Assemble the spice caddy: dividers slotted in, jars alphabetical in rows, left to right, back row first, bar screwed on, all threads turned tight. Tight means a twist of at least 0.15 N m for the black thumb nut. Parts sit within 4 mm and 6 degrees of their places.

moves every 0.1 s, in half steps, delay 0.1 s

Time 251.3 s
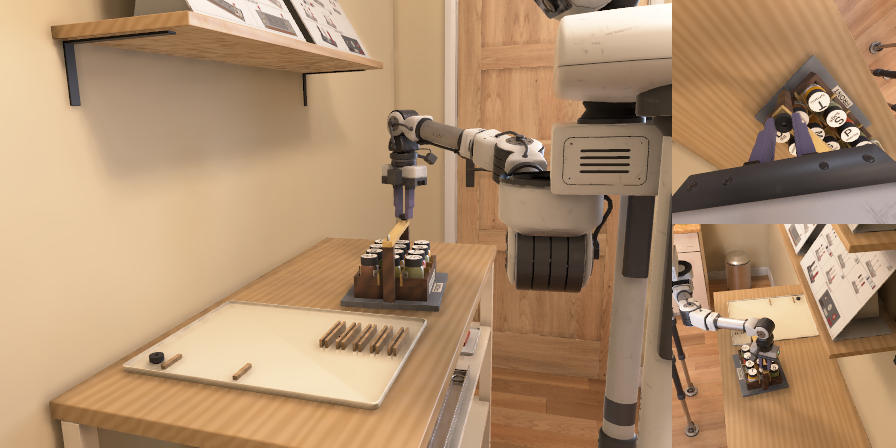C511 R538568605499600500558501418023e585528530

R502500499499616498500
R502500499500616500500
R502500499500616500500
R502500499499614498500
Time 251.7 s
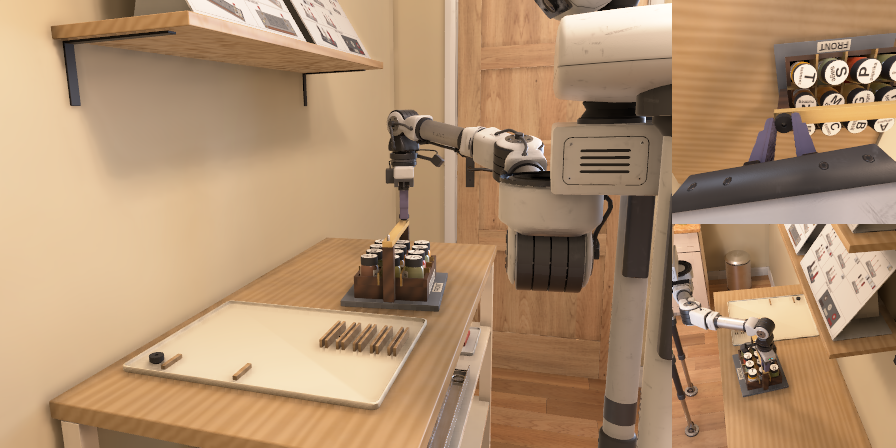C511 R538568605499600501477500403023e585527529

R502500499499614498500
R502500499499614498500
R502500499499614498500
R502500499499614498500
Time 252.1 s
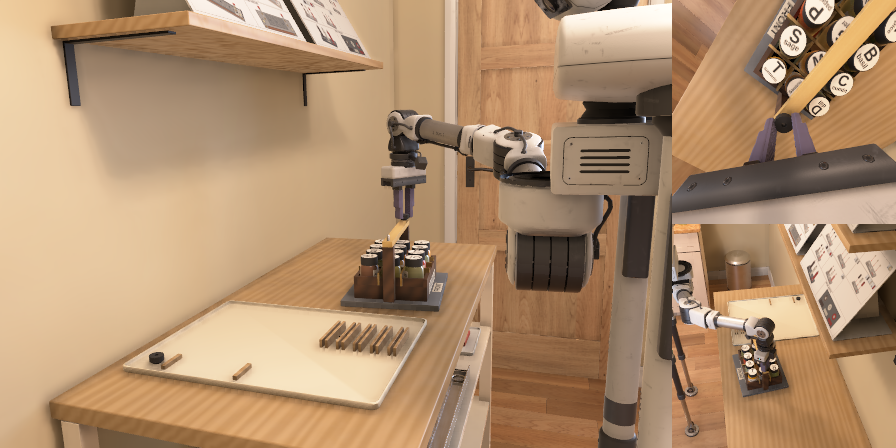C511 R538568605500600501413500451023e585525529

R502500499499616498500
R502500499499616498500
R502500499499614498500
R502500499499614498500
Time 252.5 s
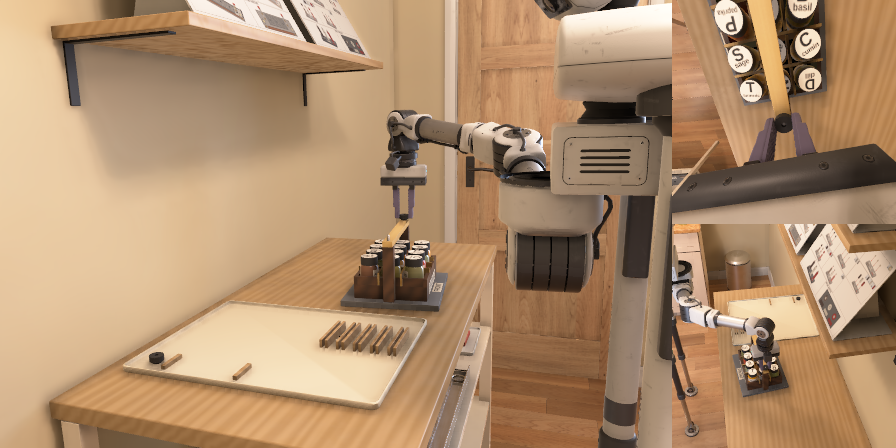C511 R538568605500600501405500532022e585524528

R502500499499614498500
R502500499497614500500
R502500499497616500500
R503500497497616500500
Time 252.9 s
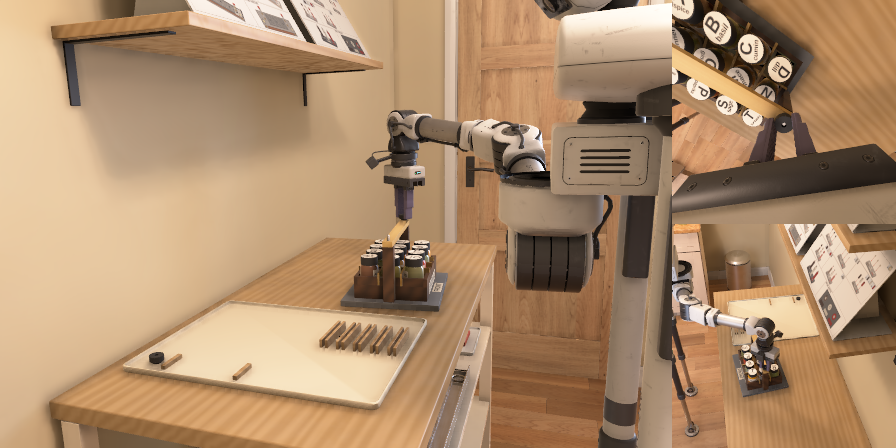C511 R538568605500600501460499592023e584522528

R503500497499614498500
R503500497497614500500
R502500499497608500500
R502500499497568500500
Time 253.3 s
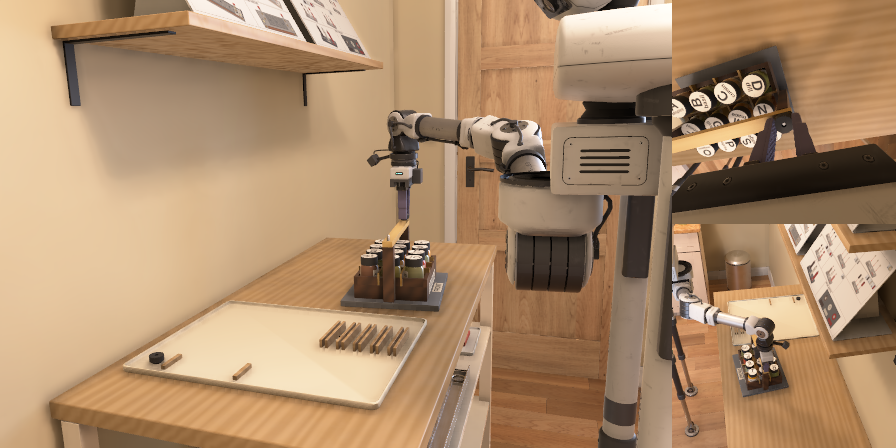C511 R538568605500600501541500591022e584520527

R502500499497526500500
hold
hold
R503500497499500498510
hold
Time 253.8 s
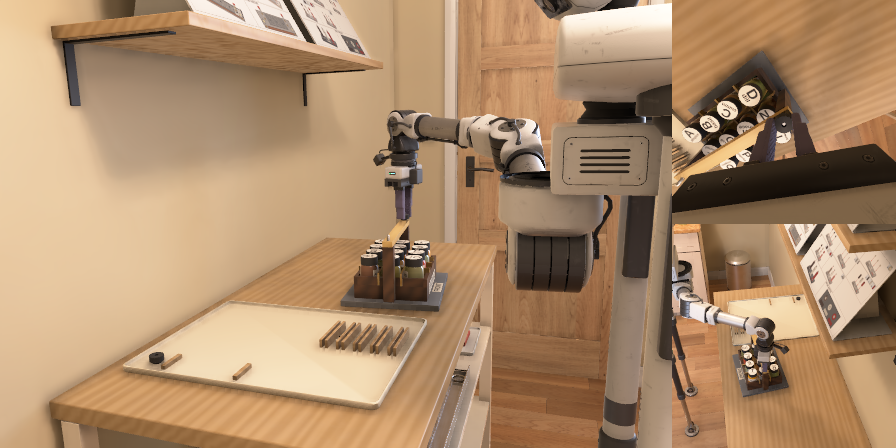C511 R538568605500600500559500581022e583520527

hold
hold
R500500500500492500500
R498500501500452500500
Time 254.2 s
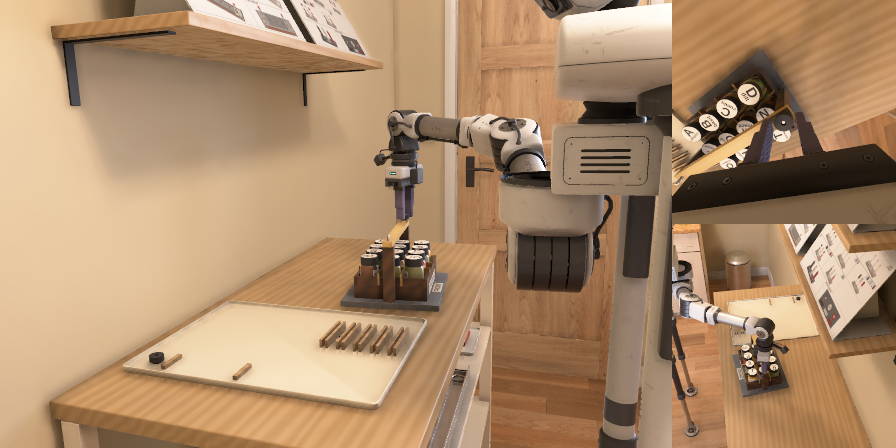C511 R539568605500600500558500581032e583520527

R500500500500410500500
R500500500500390503500
R500500500500386503500
R500500500500386500500
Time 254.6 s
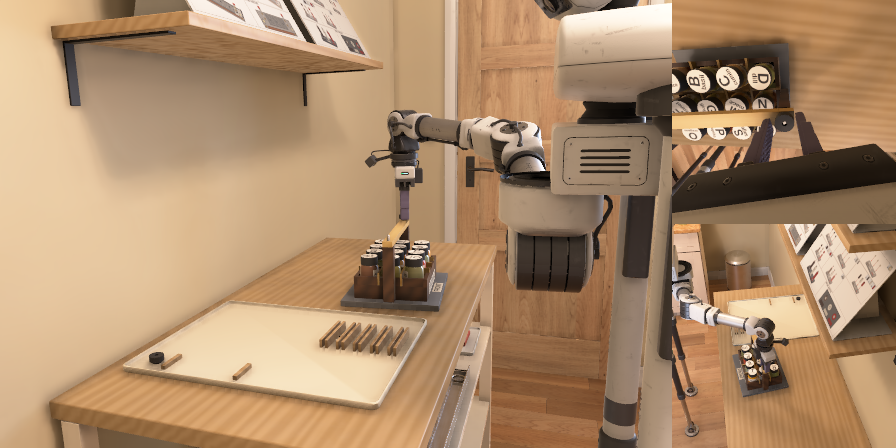C511 R539568605500600500499500600032e584521528

R500500500502386499500
R498500501501386502500
R500500500501386502500
R500500500500386500500
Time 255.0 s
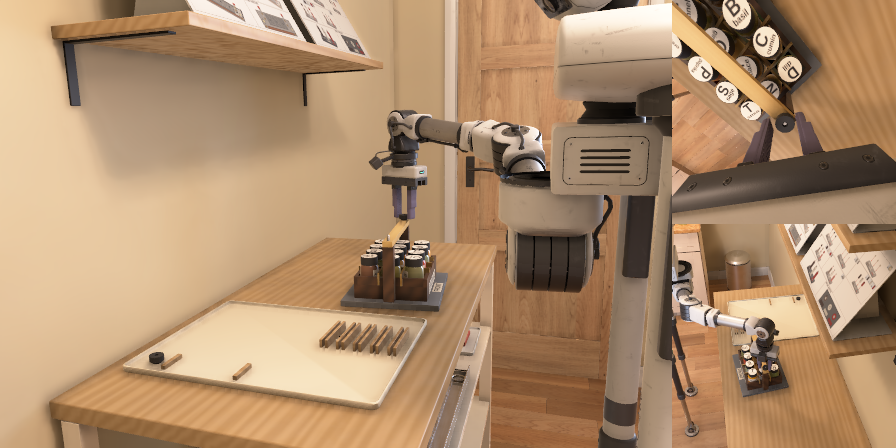C511 R538568605500600500425500566032e584523528

R500500500500384500500
R498500501500384500500
R500500500501386502500
R500500500501386502500
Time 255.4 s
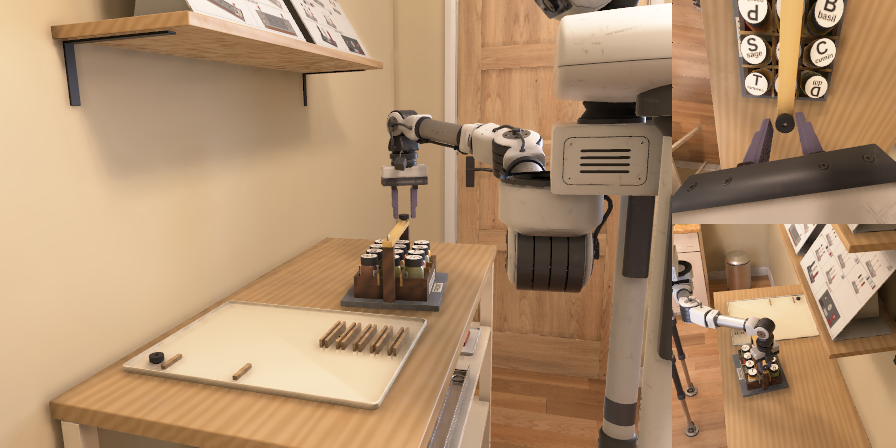C511 R538568605500600500401500489032e584524529

R501500502500386500500
R500500500500386500500
R499500498500386500500
R500500500501386502500
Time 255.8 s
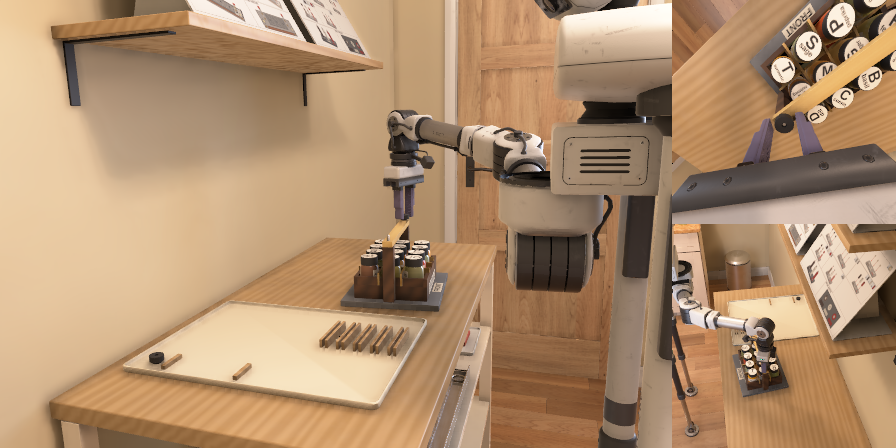C511 R538568605500600500441500419032e585526529

R498500501501384502500
R500500500500384500500
R500500500500386500500
R500500500500386500500
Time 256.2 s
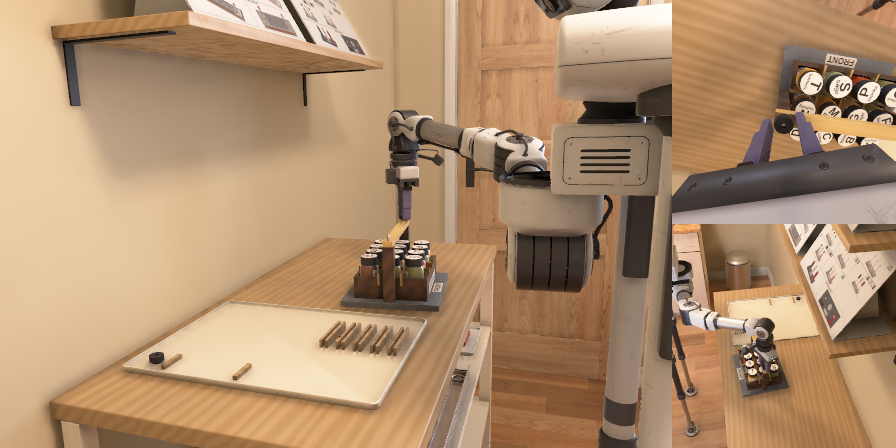C511 R538568605500600500521500402032e585527529

R500500500500386500500
R500500500500386500500
R500500500500394500500
R500500500500432500500
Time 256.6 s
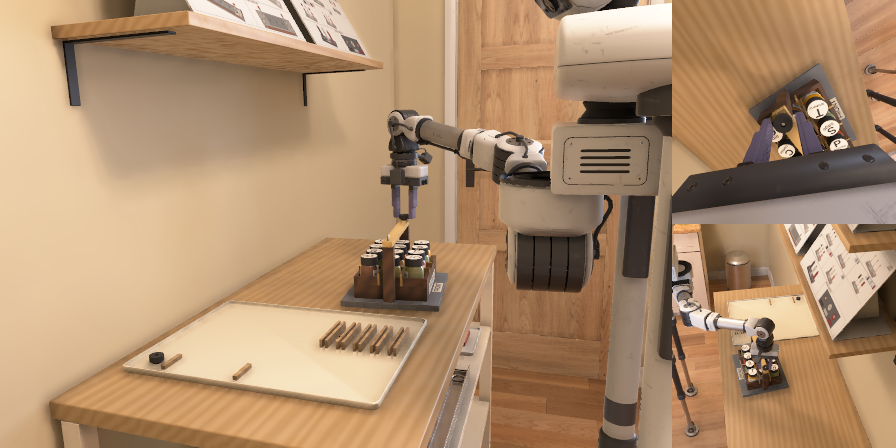C511 R538568605500600500586500449032e585528530

R500500500500474500500
hold
R500500500500500500500
R500500500500500500467
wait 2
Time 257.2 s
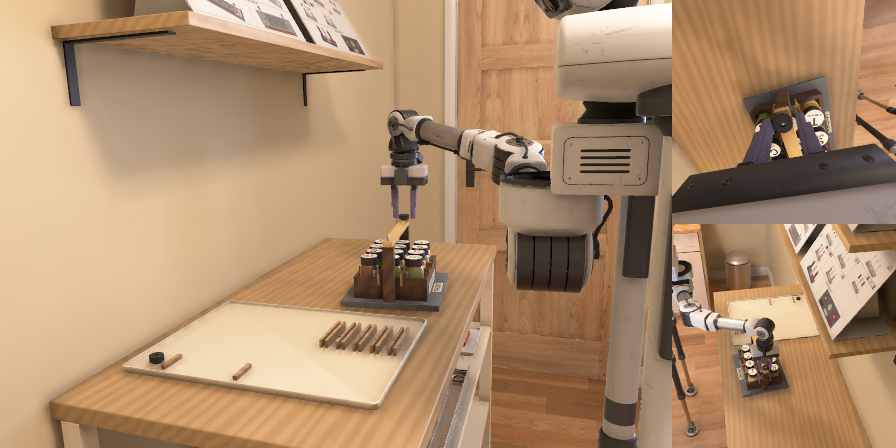C511 R538568605500600500595500468032e585529530

hold
hold
hold
R502500499500508500500
